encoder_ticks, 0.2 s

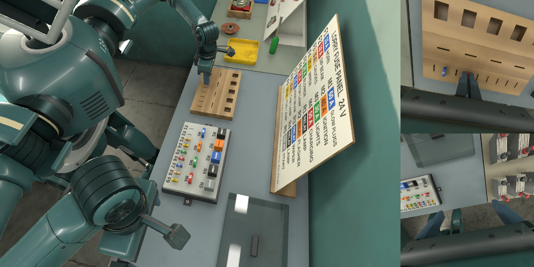R joints 107 73 -77 120 -71 112 -129, 342 -318 251, 0 0 -100, 0 -100 0, 110. L joints 69 79 -79 128 -99 85 -133, 335 319 38, 0 0 -100, -2 -100 0, 4. Torso joints 368. Base. Camera 473 -401 726, -13 55 -82, 98 21 -2
3261,2878,1172,3408,1245,3323,579,110,2828,2949,1149,3500,922,3010,540,4,368,0,0,2048

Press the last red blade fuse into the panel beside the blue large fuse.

3261,2878,1172,3408,1245,3323,579,110,2834,2951,1153,3502,929,3017,540,0,368,0,0,2048
